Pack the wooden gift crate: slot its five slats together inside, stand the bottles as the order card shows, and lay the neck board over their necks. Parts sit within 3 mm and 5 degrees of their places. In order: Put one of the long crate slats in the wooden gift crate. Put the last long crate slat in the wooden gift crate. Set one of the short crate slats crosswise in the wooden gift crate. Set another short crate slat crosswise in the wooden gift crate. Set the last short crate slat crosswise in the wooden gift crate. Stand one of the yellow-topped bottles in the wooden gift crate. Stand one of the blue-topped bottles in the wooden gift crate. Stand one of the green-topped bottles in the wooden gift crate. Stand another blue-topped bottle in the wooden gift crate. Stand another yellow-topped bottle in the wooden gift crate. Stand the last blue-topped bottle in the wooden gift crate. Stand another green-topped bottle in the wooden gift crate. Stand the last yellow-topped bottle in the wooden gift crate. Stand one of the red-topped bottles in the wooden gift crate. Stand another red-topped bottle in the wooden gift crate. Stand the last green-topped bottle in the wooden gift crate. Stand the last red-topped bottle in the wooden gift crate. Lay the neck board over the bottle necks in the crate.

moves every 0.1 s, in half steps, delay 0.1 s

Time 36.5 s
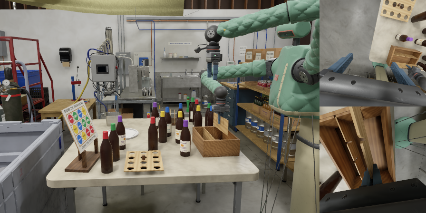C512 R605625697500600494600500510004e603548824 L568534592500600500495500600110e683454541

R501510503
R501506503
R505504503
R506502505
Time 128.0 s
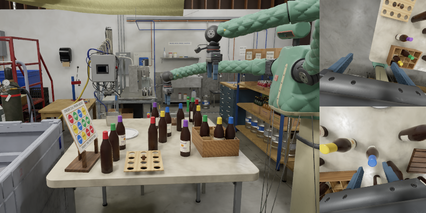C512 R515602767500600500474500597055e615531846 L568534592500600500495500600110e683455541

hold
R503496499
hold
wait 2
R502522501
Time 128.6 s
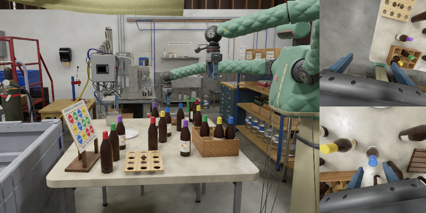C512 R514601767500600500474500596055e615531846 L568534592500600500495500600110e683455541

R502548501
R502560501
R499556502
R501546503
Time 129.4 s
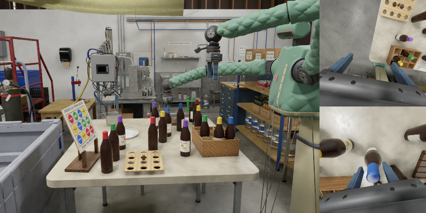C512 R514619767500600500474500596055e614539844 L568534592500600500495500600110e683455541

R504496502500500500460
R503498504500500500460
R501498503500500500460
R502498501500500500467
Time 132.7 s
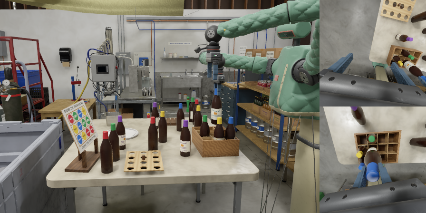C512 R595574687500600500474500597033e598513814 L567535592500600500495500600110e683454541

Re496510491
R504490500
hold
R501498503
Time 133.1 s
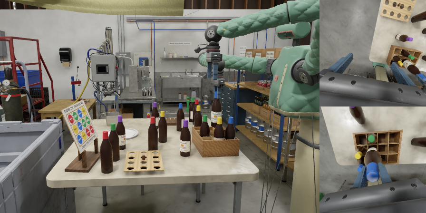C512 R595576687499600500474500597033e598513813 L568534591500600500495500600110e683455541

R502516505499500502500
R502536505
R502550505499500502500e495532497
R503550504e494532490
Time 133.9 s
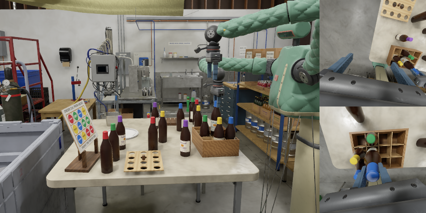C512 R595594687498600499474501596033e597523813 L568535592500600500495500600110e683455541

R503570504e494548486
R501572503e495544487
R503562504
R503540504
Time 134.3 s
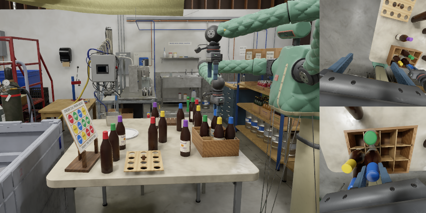C512 R595610687498600499474500597033e596532812 L567534592500600500495500600110e683454541

R505526503
R504510502
R504502502
hold
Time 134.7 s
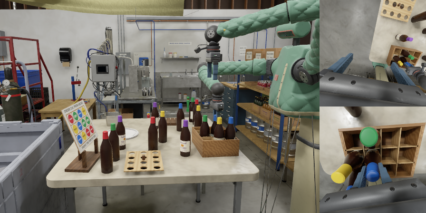C512 R595616687498600499474500597033e596535811 L568534592500600500495500600110e683454541

hold
hold
R501494503
hold
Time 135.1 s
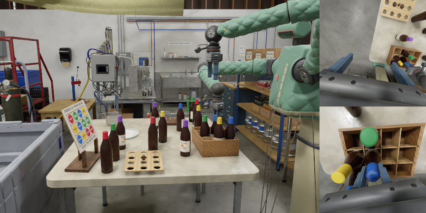C512 R595616687498600499474500596033e596535811 L567535592500600500495500600110e683454541

hold
hold
R504492502
hold
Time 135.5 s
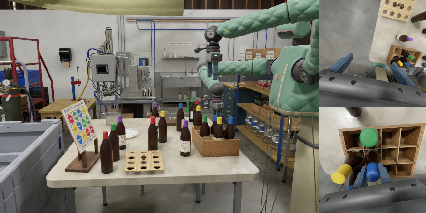C512 R595616687498600499474500597033e596535811 L568535592500600500495500600110e683454541

R503492504
hold
hold
hold
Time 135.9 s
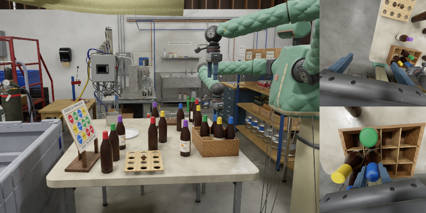C512 R595616687498600499474500597033e596535812 L567534592500600500495500600110e683454541

R504496502500500500515
hold
hold
hold
hold
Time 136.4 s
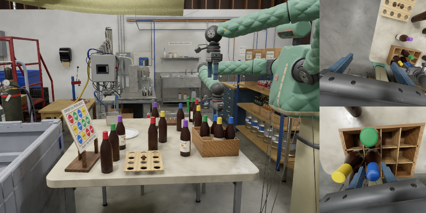C512 R595616687498600499474500596048e596535812 L568534592500600500495500600110e683454541

R501488503
R504472502
R504440502
R504408502499500502507
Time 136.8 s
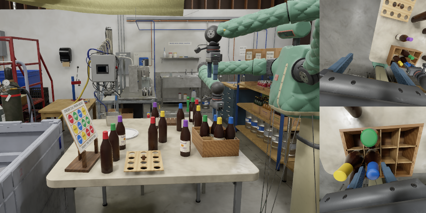C512 R595610687498600499474500597048e596532812 L567535592500600500495500600110e683454541

R502408514
R498438535500502500500
R491464567501504498500
R484486599501506498500e540494587
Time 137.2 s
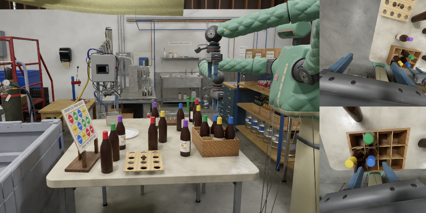C512 R595596692498600499475500597055e600524820 L568534591500600500495500600110e683454541

R479496623500506500500e554498603
R480498631500506500500e562502604
R481498633501508498500e569506604
R480498631501508498500e574504599
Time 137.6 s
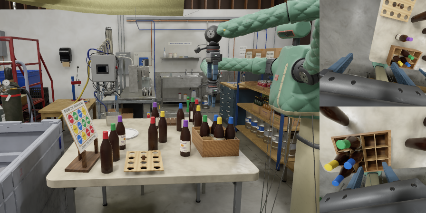C512 R589595718498600499479501598055e615523845 L567534592500600500495500600110e683454541

R481502629501508498500e575508591
R478502630503508499500e579508588
R477510632502506501500e581514580
R479518632500506500500e581516571
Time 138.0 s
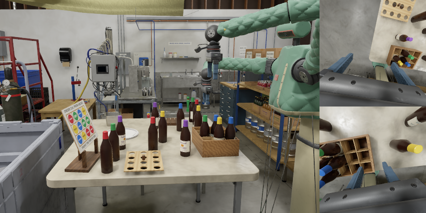C512 R584596747499600500485500599055e634525866 L568535592500600500495500600110e683455541

R480518626501508498500e572508558
R481522620501508498500
R483516597
R492508561502502501500
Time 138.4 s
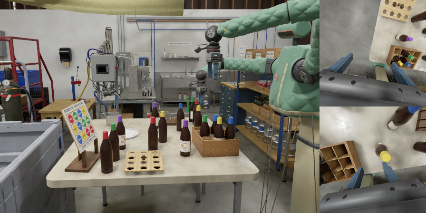C512 R579601774500600499490501600055e650527879 L568534592500600500495500600110e683454541

R497504530502502501500
hold
hold
R504496497
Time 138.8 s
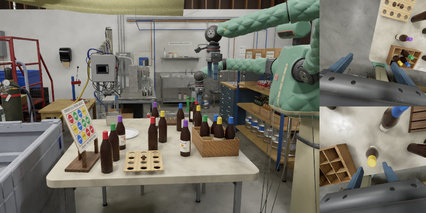C512 R578602780500600500491500600055e653528881 L568534592500600500495500600110e682454541

hold
hold
R502522501
R503548499
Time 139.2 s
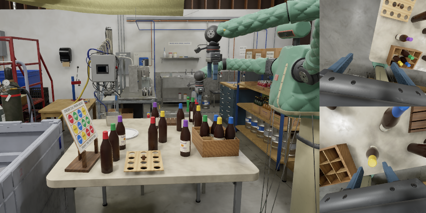C512 R578602780500600500491500600055e653528881 L568534592500600500495500600110e683454541

R503558499e479516488
R501554498
R501544498
R503532499
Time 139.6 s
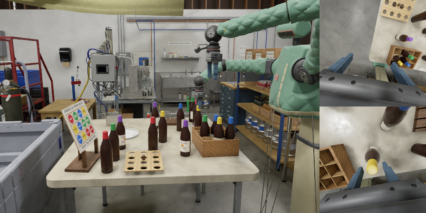C512 R578616779500600500491500600055e651532879 L567534592500600500495500600110e682454541

R504516502
hold
hold
R503496499500500500460
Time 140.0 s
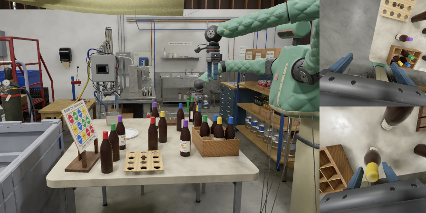C512 R578619779500600500491500600055e651533879 L568534592500600500495500600110e683454541

R501498498500500500460
R501498498500500500460
R502498501500500500460
R504498502500500500467
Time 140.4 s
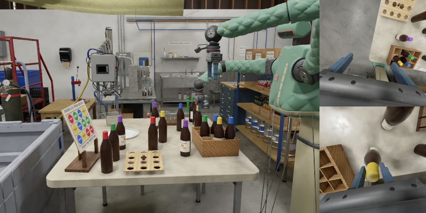C512 R578619779500600500491500600033e651533879 L567534592500600500495500600110e683454541

hold
hold
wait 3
R503480499
R504456496
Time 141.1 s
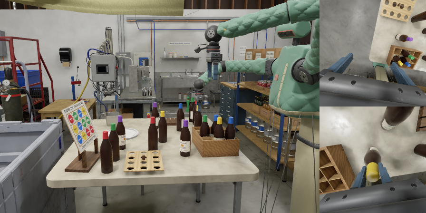C512 R579618779500600500491500600033e651533879 L567534592500600500495500600110e683454541

R507420486
R512388472499498502500e485464490 Le479500510
R520378454e472458480
R527384437500498500500e461464474
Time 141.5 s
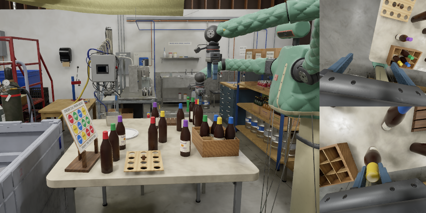C512 R580598774500600500490500600033e650526879 L568534592500600500495500600110e683454541

R532392422500496500500e452464467
R533402416500494500500e444462459
R536410410500494500500e438460449
R536418409500494500500e435462443
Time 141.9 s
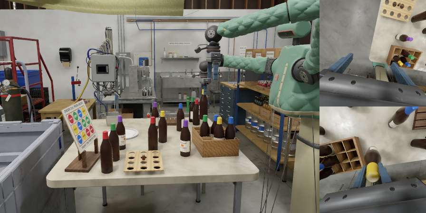C512 R588578756500600500487500599033e640517871 L567535592500600500495500600110e683454541

R542438398500494500500e425468431
R547458387500494500500e417474421
R551478384500494500500e415482411
R548488385499494502500e419482406
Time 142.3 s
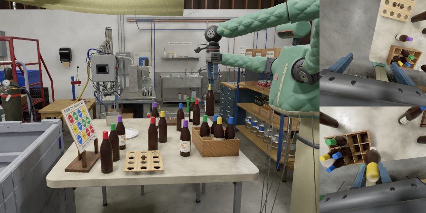C512 R598569729500600500482500598033e625511856 L568534592500600500495500600110e683454541

R548494385499494502500e420488400
R547494387500494500500e423492395
R547494387500492500500e426488383
R545496395500494500500e437490388
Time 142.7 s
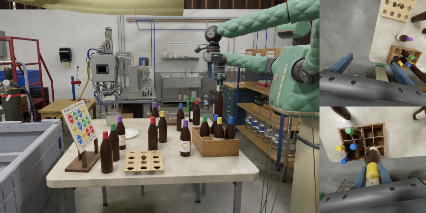C512 R608569704500600500477500597033e608507833 L567535591500600500495500600110e683454541

R542502411500496500500e449498405
R533512429500496500500e459510421
R522522455e471516446
R514528476500498500500e481518466
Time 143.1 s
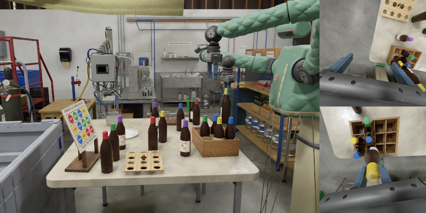C512 R614574690500600500474500597033e600507816 L568535591500600500495500600110e683454541

R506518492
R502500501
hold
hold
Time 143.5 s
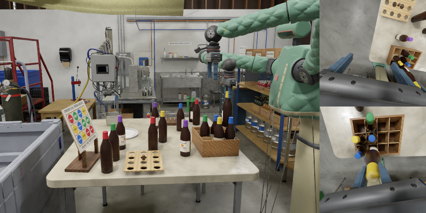C512 R614576689500600500474500597033e599508813 L567534592500600500495500600110e683454541

R504516502499500502500
R503538504
R502550505
R500552504
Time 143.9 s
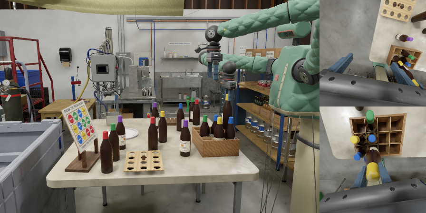C512 R614586689500600500474500597033e598514813 L568535591500600500495500600110e683454541

R501542503
R503536504e495528497
R504542502e495530493
R505556503e495540493
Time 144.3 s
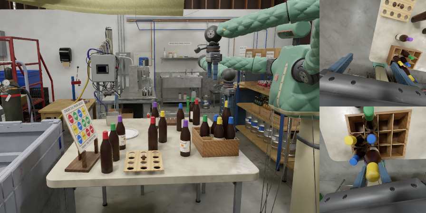C512 R614597689500600500474500597033e597520812 L568535592500600500495500600110e683454541

R505570503e495548493
R502572501e494552490
R501562503e496540494
R503540504
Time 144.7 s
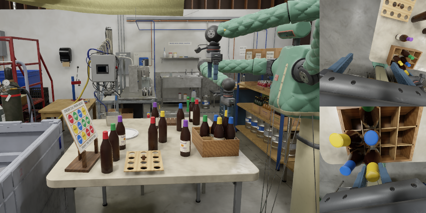C512 R614613689500600500474500597033e596530811 L567535592500600500495500600110e683454541

R503526504
R504512502
R504502502
hold
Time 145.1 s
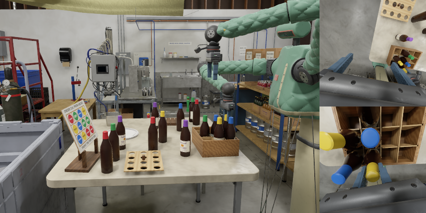C512 R614616689499600500474500597033e596532810 L568534592500600500495500600110e683454541

R503500504498500499500
hold
R501494503500500500500
hold
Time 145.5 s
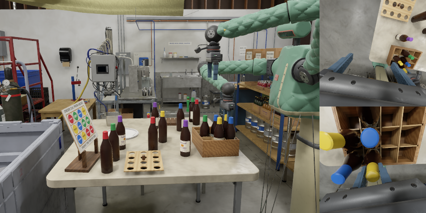C512 R614616689500600500474500597033e596532811 L567535592500600500495500600110e683454541

hold
R504494502
R503492504
R503492504
